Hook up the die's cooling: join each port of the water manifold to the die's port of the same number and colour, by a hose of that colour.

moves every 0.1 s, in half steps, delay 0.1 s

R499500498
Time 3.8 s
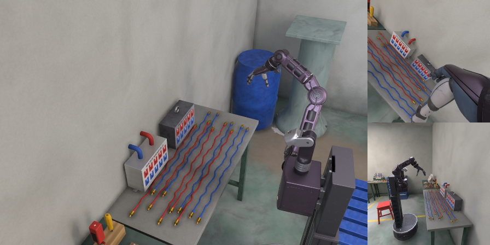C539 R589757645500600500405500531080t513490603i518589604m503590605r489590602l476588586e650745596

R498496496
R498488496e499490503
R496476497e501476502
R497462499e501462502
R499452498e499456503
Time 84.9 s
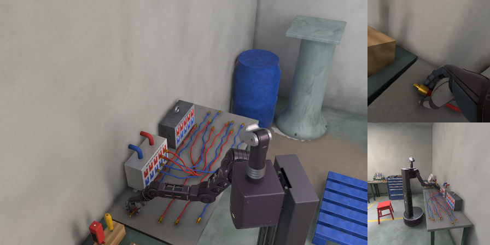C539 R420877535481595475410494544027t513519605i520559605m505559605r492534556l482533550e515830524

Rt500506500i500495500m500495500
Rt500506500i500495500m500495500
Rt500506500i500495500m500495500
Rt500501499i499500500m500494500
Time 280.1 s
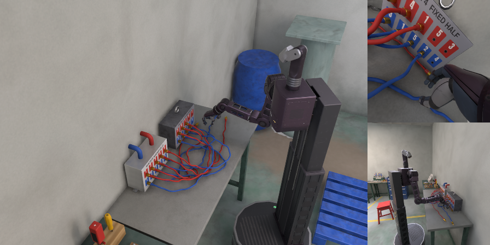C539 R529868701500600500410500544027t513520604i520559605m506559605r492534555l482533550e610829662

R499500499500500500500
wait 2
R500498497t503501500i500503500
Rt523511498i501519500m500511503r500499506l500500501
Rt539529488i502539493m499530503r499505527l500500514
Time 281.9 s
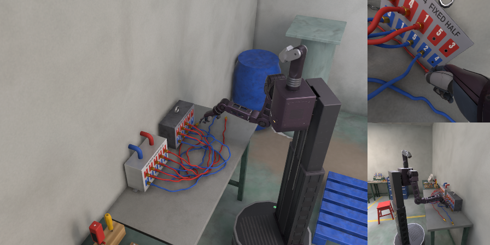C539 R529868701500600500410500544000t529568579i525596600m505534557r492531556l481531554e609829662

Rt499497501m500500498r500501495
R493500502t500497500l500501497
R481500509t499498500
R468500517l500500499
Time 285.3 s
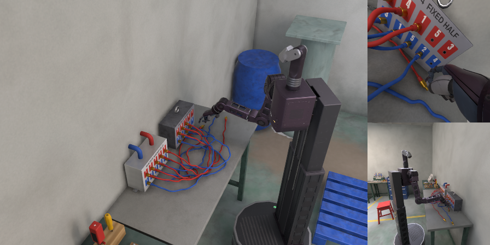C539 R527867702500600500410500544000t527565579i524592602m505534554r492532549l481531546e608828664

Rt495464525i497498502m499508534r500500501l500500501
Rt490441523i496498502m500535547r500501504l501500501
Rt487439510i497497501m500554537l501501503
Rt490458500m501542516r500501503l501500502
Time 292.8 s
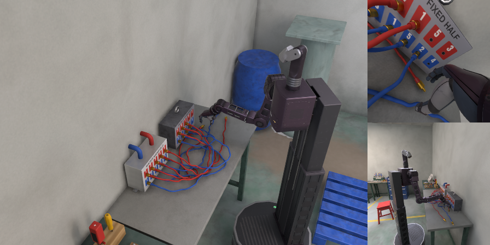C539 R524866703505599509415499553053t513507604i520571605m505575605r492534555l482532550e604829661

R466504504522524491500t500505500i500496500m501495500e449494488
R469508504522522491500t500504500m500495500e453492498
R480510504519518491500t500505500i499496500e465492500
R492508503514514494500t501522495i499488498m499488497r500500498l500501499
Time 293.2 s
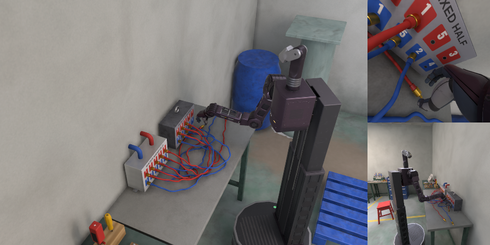C539 R518867704514597522424496565037t513515604i520563605m506565605r492534555l482532550e594828659

Rt500508499i500495499m500496499r499500500l501500500
R500502497t499494501i500503501m500502501r500500501l500500501
hold
Ri500505501
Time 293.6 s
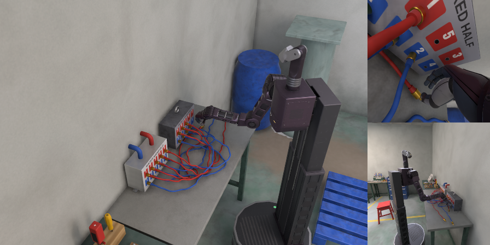C539 R517868705518595527429494570021t513525603i520558605m505559604r491534555l482533550e591827658

Rt500497500
R498506496
R494518492501500499500
R493530493
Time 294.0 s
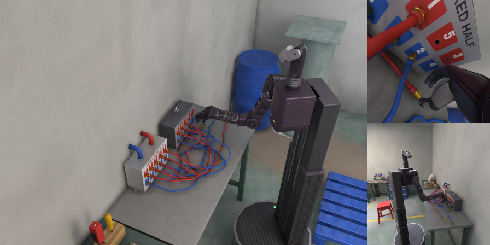C539 R517868705518595527428494570033t512517604i520563606m505562605r492534555l482533550e591827658

R496536499
R502534504
R504526504
R504514504
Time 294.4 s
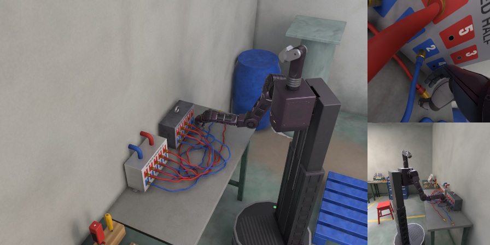C539 R516875704519594527428494570033t512516604i520563606m505562605r492534555l482533550e589827657

hold
hold
R501500499
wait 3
Rt500505500i500494500m500495500
R501500499
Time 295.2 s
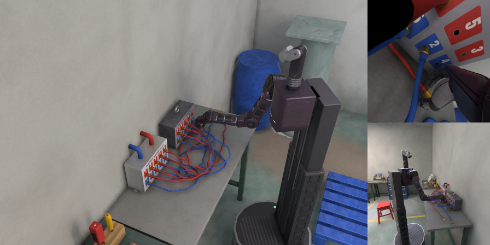C539 R516877705519594527428494570033t512516604i520563606m505562605r492534555l482533550e590827658

Ri500493500m500494500
Rt500504500i500492499m500494500
Rt500504500i500492499m500494500
Rt500504500i500493499m500494499
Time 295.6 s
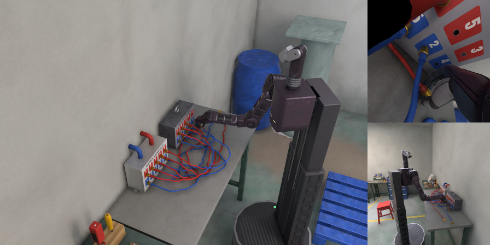C539 R516877705518594528428494570022t512522604i520557606m505555606r492534555l482533550e590827658

Rt500504500i500494500m500496500
Rt500499500i500494500m500500499
Ri500493500
Rt501506498i499496498m500496498
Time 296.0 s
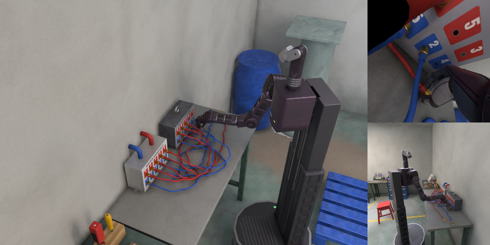C539 R516877705518594528428493570016t512523605i520551606m505552606r492534555l482533550e590827658

Rt501516496i499493497m500492498r500500498l501500498
Rt502522493i498490495m500490496
Rt502522493i498489496m500490496r500500497
R501502499m499489495l501500498
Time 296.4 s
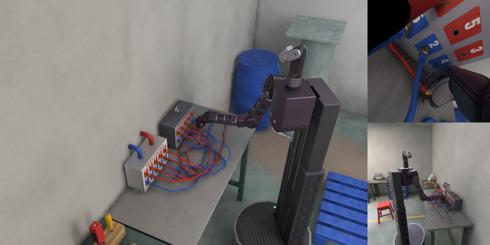C539 R516877705518594528428493570012t512525604i520550606m505551605r492534554l482533549e590827658

Rr500500498
Rr500500498l500500498
Rt503521492r500500498l500500498
R501502501
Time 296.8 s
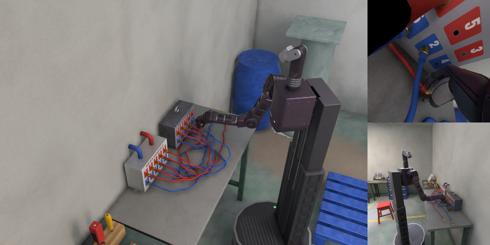C539 R516877705518594528428494570012t512525604i520549606m505550605r492534552l483533547e590827658

R506496511500496500500r500500498l500500498
R512490525500492500500
R519486542500486500500
R522486553500482500500t502518494i498490497m500490496r500501499l500501499
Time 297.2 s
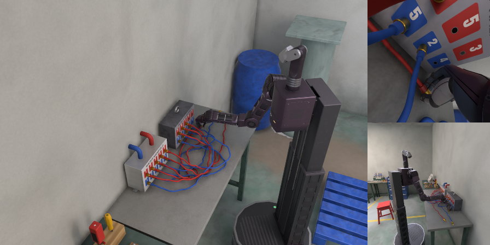C539 R517876707518594528427494568012t513525604i520550606m505551605r492534549l482533544e591827659

R524490557501480501500t502520493i498489496m500489495
R524496557501482501500t502518494i498490496m500490496r499501499
R525502558500482500500t502521493i498490496m499489495l500501499
R524504557500482500500r500501499
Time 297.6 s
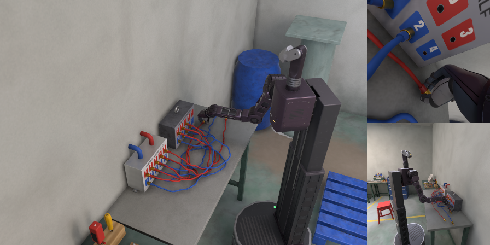C539 R522875718514594530419493558012t512525604i520549606m506550605r492534548l482534544e597825668

R520508549500484500500r500501499
R516510533t503521492r500501499l500501500
R506506517500496500500
hold
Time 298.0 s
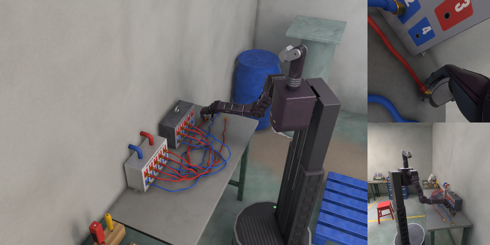C539 R525876728511594531413493549012t512525605i520549606m504550605r492535547l482535543e601822676

Rt501515495i499493497m500492496
hold
hold
Rt501508498i499496499m500496498
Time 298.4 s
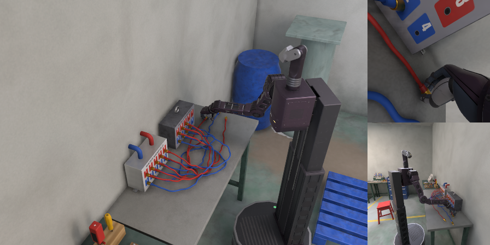C539 R525877729511594531413494549012t513525604i520550605m505550605r492536547l482535543e601822677

Rt500501500i500500501m500500501
Rt500498500i500502500m500502500
Rt500496500i500504500m500504500
R501500499t500491499i500512499m500510499r500500501l500500501
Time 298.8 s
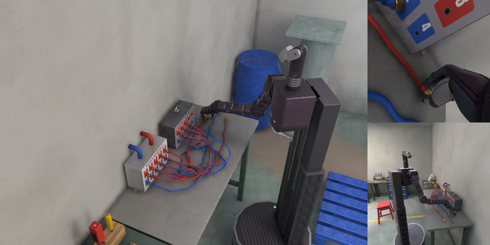C539 R525877729511594531413494549015t512523605i520551606m505552606r492536547l482535543e601822677

Rt500491500i500512500m500510500r500497503l501498504
Rt500496500i500507500r500498505l500499503
Rr500499503l500498504
Rm501500500r500500502l500499503
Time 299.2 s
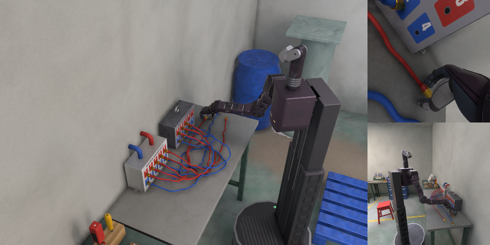C539 R526877729511594531413494549035t512515604i520563606m505562605r492533550l482534546e601822677

Rt500501500r500500502
hold
Rr500500502l501500501
R503486494r500500502
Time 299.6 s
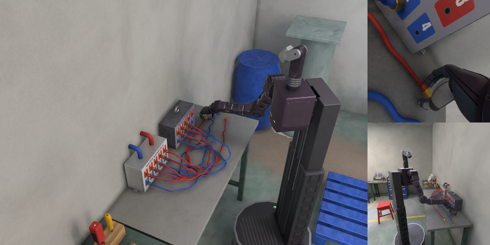C539 R526877729511594531413494549034t513516604i520563606m506562605r492533553l482533549e601822677

R509462487500498500500l500500501
R530442482499492501500r500500501l500500501
R561434480499482501500
R588442484497474500500
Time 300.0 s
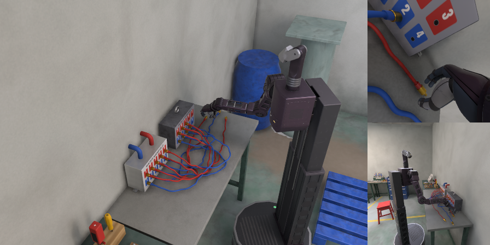C539 R529869726509595531412493546034t513516604i520563606m506562605r492533555l482533550e606822678

R606456488497472500500
R612480494497472500500
R615504499496470502500
R595522506496470499500
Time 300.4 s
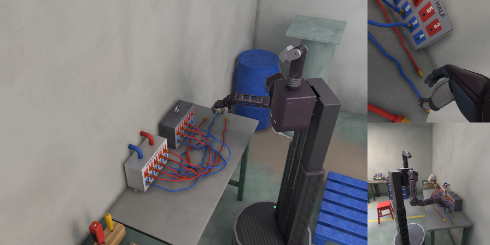C539 R549862725503595531404494529034t513516604i520563606m506562605r492533555l482533550e630816684

R563534511497476500500
R530534509497486500500
R510520504
R501504499500498500500
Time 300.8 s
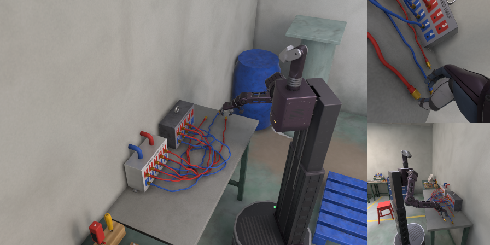C539 R561868726498596529401494515034t513516604i520563606m506562605r492533555l482533550e643807689

hold
hold
R497512489501502499500
R494526483504502498500
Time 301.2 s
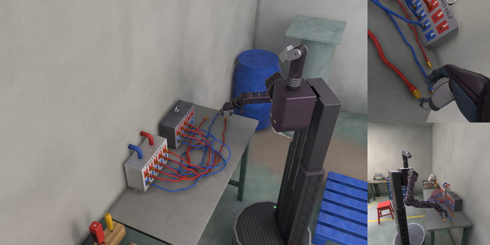C539 R561868726498596529401493514034t513516604i520563606m506562605r492533555l482533550e644806689

R494536486506502500500
R496536496
R497532503503502500500
R499522504
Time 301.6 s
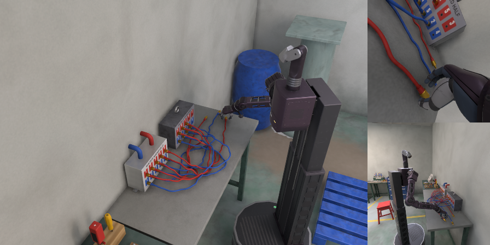C539 R560875725499595532401493516034t513516604i520563606m506562605r492533555l482533550e642811685

R500510503
hold
R499502499
hold
hold
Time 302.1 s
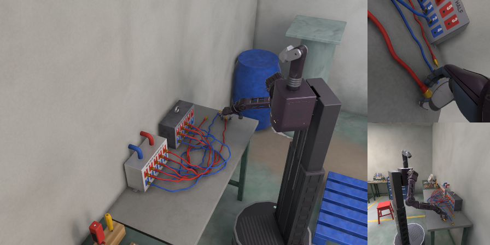C539 R560877725499595532402493516034t512516604i520563606m506562605r492533555l482533550e640812685

Rt500505500i500493499m500495500
hold
R500500500i500494500m500495500
Rt501505500i500496500m500495500
R497500500t501505500i500496500m500495500
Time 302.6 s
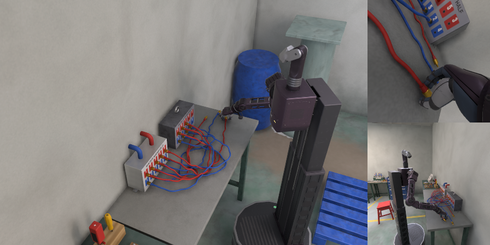C539 R560877725499595532402494516025t512519605i520556605m506557605r492533555l482533550e640812685

Rt500505500i500495500m500495500
Rt500505500i500495500m500495500
Rt500505500i500495500m500495500
Rt500500499i499494500m500500499
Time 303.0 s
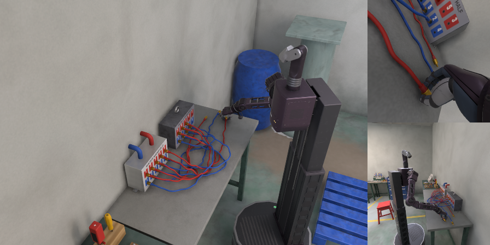C539 R560877726499595532402493516016t512523605i521551606m506552606r492533555l482533550e640812685

Rt500503499i499496499m499498499
Rt501511497i499495498m499494498l500500499
Rt502519495i498492497m499491497r500500498l500500498
Rt503524492i498489496m500489495l501500498
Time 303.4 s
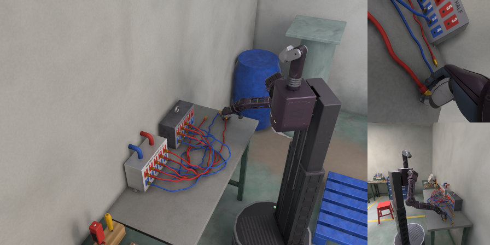C539 R560877726499595532402493516014t512523605i520550606m505551605r492533555l482533550e640812685

Rr500500497l501500498
Rt502522492l501501498
Rr500500498
Rr500500498l500500498
